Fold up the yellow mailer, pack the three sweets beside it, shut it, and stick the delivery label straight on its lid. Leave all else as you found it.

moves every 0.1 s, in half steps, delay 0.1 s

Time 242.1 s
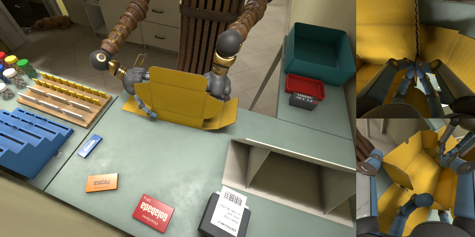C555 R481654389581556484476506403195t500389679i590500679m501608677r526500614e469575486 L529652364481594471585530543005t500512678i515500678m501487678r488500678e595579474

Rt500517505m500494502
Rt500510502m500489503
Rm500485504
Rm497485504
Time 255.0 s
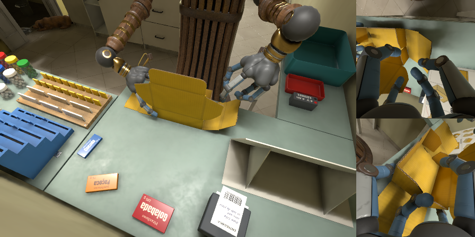C555 R483655390579556475468503405153t500430680i590500679m499602679r526500614e472577493 L554626363466594497584532543064t500522679i562500679m500438679r505500657e594579466

Lr509500489
Lr509500489
L503498503r508500489
Lr507500489
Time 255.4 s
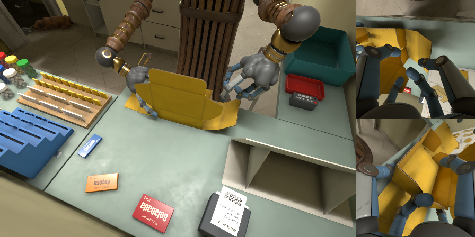C555 R483655390579556475468503405153t500430680i590500679m499602679r526500614e472577493 L554626363466594497584532543065t500522679i562500679m500438679r516500645e594579466

Lr507500488
Lr506500488
Lr505500490
L510504497r503500492
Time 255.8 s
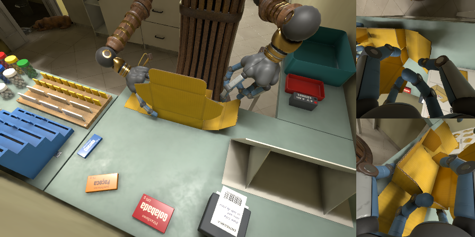C555 R483655390579556475468503405153t500430680i590500679m499602679r526500614e472577493 L555626363466594497584532543065t500522679i562500679m500438679r524500631e594579467

L532512488503500503500r501500493
L548520480506502504500r500500495
L554524479508502504500r500500495
L554524479508500504500r500500495
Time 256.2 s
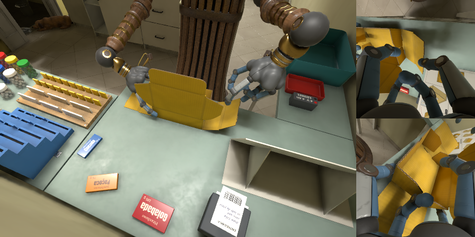C555 R483655390579556475468503405153t500430680i590500679m499602679r526500614e472577493 L560629360464593499584533544065t500522679i562500679m500438679r527500622e593578464

L555522480506500504500r499500495
L555520480506502504500r499500496
L553522481506502504500r499500496
L543518484505500503500
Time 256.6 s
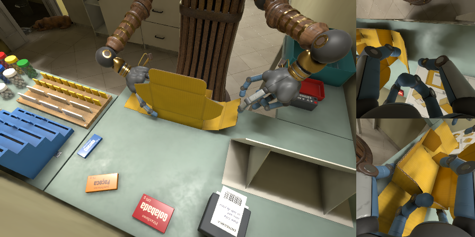C555 R483655390579556475468503405153t500430680i590500679m499602679r526500614e472577493 L572634355461592505583533545065t500522679i562500679m500438679r526500616e592577456

L521508493
hold
hold
hold
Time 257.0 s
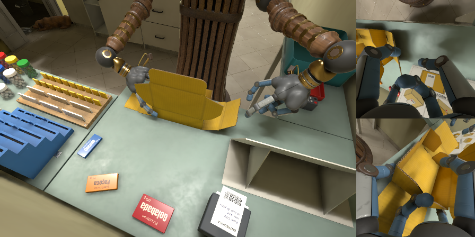C555 R483655390579556475468503405153t500430680i590500679m499602679r526500614e472577493 L578636353459591507583534545065t500522679i562500679m500438679r526500614e592576452

L501498502
Rt500484499m502500500
Rt500476498m503500500
Rt500474497m504500500
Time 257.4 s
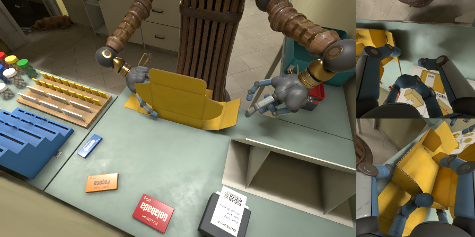C555 R483655390579556475468503405155t500427680i590500679m499602679r526500614e472577493 L578636353459591507583533545065t500522679i562500679m500438679r526500614e592576452

Rt500482497
Rt500499500m501495501
Rt500517503m499494502
Rt500518503m497494502
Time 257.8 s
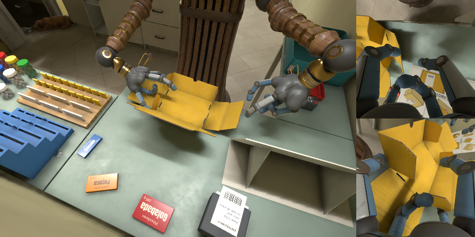C555 R483655390579556475468504405184t500400677i590500679m502603679r526500614e472577493 L578636353460591507583533545065t500522679i562500679m500438679r526500614e592576452

Rm496499501
Rt500504500m496502499
Rm498507498
Rm500509497
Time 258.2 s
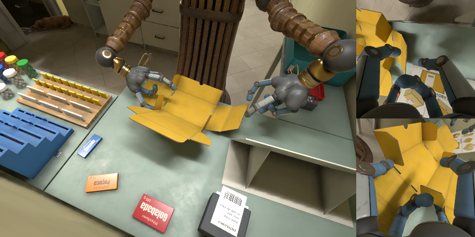C555 R483655390579556475468504405162t500417680i590500679m498599680r526500614e472577493 L578636353460591507583533545065t500522679i562500679m500438679r526500614e592576452

Rm503509496
Rm504503499
Rm504497501
Rm504491503
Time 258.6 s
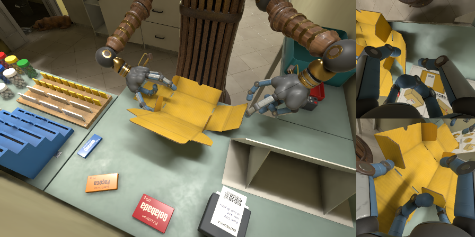C555 R483655390579556475468504405170t500418679i590500679m499608677r526500614e472577493 L578636353460591507583533545065t500522679i562500679m500438679r526500614e592576452

Rt500504499m502488504
Rm501488504
Rm498491503
Rm496498500
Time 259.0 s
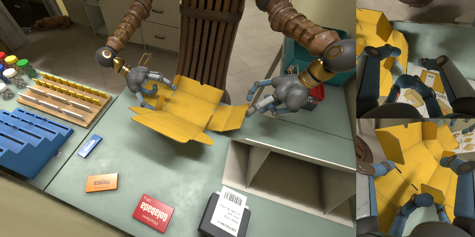C555 R483655390579556475468504405156t500421679i590500679m502597681r526500614e472577493 L578636353460591507583533545065t500522679i562500679m500438679r526500614e592576452

Rm495507497
Rm496510497
Rm500510497
Rm503504499
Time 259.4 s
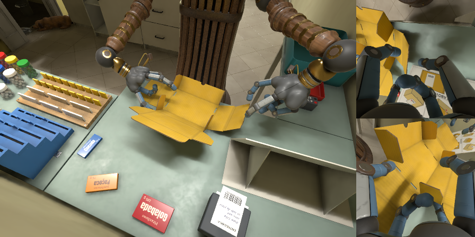C555 R483655390579556475468504405157t500422679i590500679m497599680r526500614e472577493 L578636353460591507583533545065t500522679i562500679m500438679r526500614e592576452

hold
Rm504499501
Rm504498501
Rm504497501
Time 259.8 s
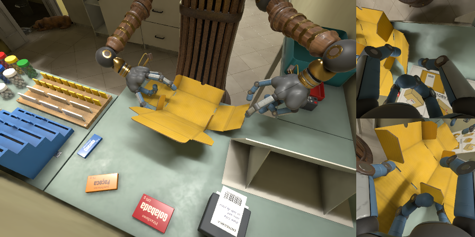C555 R483655390579556475468504405161t500422679i590500679m500603679r526500614e472577493 L578636353460591507583533545065t500522679i562500679m500438679r526500614e592576452

hold
Rm499498500
Rm496499499
R487498511m494501499 L493494504499502498500
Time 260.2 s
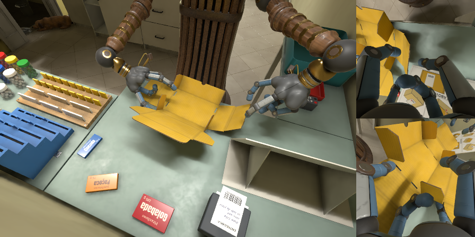C555 R483655390579556475468504405159t500422679i590500679m503601680r526500614e472577493 L578636353460591507583533545065t500522679i562500679m500438679r526500614e592576452

R466496526m494504498 L479486507497506497500
R460488540m497504499 L470480510496508495500
R470480550m501502500 L468478510498508494500
R484470554499500509500m504500501 L470476510498506494500
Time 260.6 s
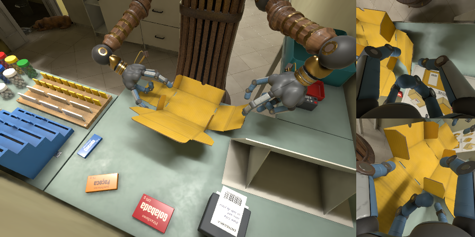C555 R478654394579556475468504405161t500422679i590500679m496603678r526500614e472578496 L574634354462592507585532542065t500522679i562500679m500438679r526500614e592577453

R496462552497500518500 L471478509498506494500
R504456547498498528500 L472478511499508496500
R509452541498496539500 L471478509497508497500
R512450536495496544500 L469480508496508495500
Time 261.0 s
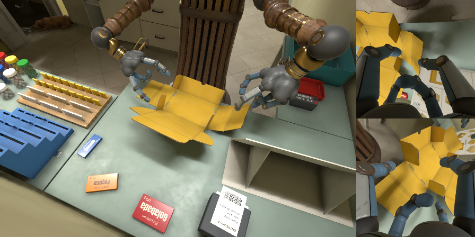C555 R475647405571566475468498405161t500422679i590500679m500603679r526500614e477579511 L568630356466594507588529537065t500522679i562500679m500438679r526500614e591577454

R513450536495498544500 L470480510498508494500
R513450534495498544500 L471478509498506494500
R513450534496498545500 L471478509498506494500
R510462524496498533500 L477484507499506496500
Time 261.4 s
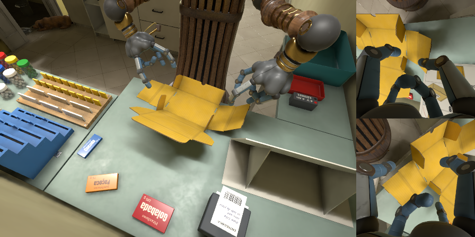C555 R477637413546585473473485405161t500422679i590500679m500603679r526500614e483578528 L561625357471595507591526532065t500522679i562500679m500438679r526500614e590577455

R504484511498498513500 L491492505
R501498502
L500500500
R501500502500500500500
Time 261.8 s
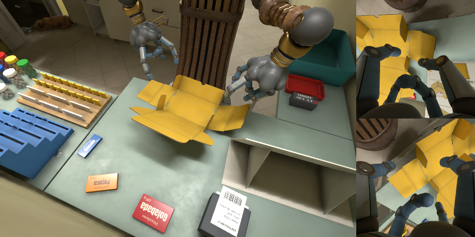C555 R477632416533590472476479405161t500422679i590500679m500603679r526500614e484576535 L558623358473596507593524529065t500522679i562500679m500438679r526500614e589577455

hold
hold
L501498504
hold
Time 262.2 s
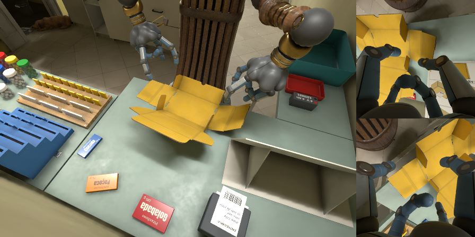C555 R477632416533590472476479405161t500422679i590500679m500603679r526500614e484576535 L558623358472596507593524529065t500522679i562500679m500438679r526500614e589577455

hold
Rt500503500i498500500m500497500r500500504
Rt500518501i485500501m500485503r496500512
Rt500515502m500485503
Rt500514502i486500501m500485503r495500512
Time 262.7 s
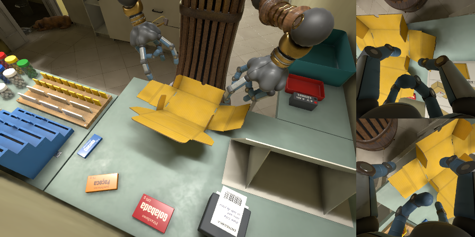C555 R477632416533590472476479405152t500427679i587500679m500599679r525500617e484576535 L558623358472596507593524529065t500522679i562500679m500438679r526500614e589577455

Rt500514501i488500501m500485502r494500512
Rt500515500i489500501m500485501r494500511
Rt500516500i489500501m500485501r493500512
Rt500516498i489500500m500485500r493500511
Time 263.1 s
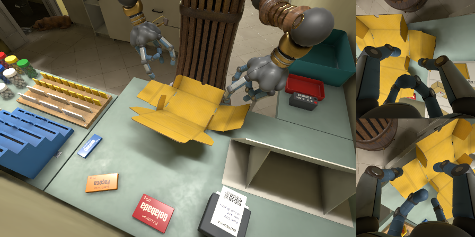C555 R477632416533590472476479405113t500447681i570500681m500580683r519500632e484576535 L558623358472596507593524529065t500522679i562500679m500438679r526500614e589577455

Rt500513498i489500500m500485499r492500511
Ri489500500m500485499r492500511
Ri490500500m500485498r491500510
Ri490500500m500487499r491500510
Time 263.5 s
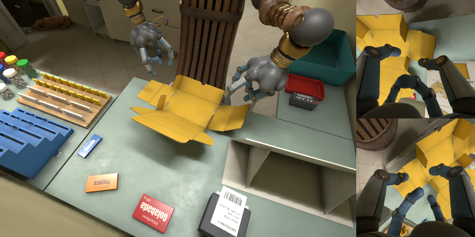C555 R477632416533590472476479405079t500464679i557500681m500562682r510500645e484576535 L558623358472596507593524529065t500522679i562500679m500438679r526500614e589577455

Rt500501500i490500499m500488498r490500509
Ri490500499m500489499r490500509 Lt500510500i490500500m500510500r498500508
Ri490500499m500489499r489500509 Li494500502m500506502r496500512
Ri490500499m500490499r489500509 Li494500502m500506502r496500512
